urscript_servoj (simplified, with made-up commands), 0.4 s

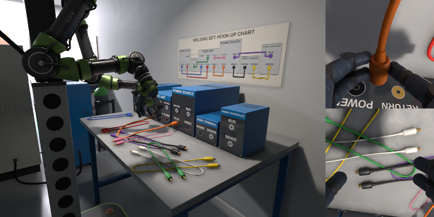R joints 3 -42 139 -37 -80 -107, 234 -290 1010, 6 2 -100, -30 95 0, 84, tips 0 -51 146, 12 50 147, -12 50 147. L joints -30 4 80 -41 -97 -49, 484 94 878, 29 3 -96, -8 100 0, 18, tips 0 17 144, 12 -18 146, -12 -18 146. Torso joints 794. Base. Camera -185 -1000 1230, 55 80 -22, 82 -57 0
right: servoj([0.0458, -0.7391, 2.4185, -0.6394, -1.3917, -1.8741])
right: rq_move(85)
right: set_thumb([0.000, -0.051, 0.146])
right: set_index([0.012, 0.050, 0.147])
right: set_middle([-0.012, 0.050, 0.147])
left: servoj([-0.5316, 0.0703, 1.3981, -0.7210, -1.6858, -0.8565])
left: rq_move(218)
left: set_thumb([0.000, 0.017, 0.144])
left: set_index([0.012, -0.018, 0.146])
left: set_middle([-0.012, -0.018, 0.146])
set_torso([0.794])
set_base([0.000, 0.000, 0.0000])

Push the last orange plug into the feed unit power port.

right: servoj([0.0454, -0.7408, 2.4193, -0.6392, -1.3908, -1.8729])
right: rq_move(84)
right: set_index([0.012, 0.051, 0.147])
right: set_middle([-0.012, 0.051, 0.147])
left: servoj([-0.5549, 0.1912, 1.1810, -0.7232, -1.5835, -0.8247])
left: rq_move(248)
left: set_thumb([0.000, -0.006, 0.133])
left: set_index([0.012, 0.003, 0.137])
left: set_middle([-0.012, 0.003, 0.137])
set_base([0.000, 0.000, -0.0001])
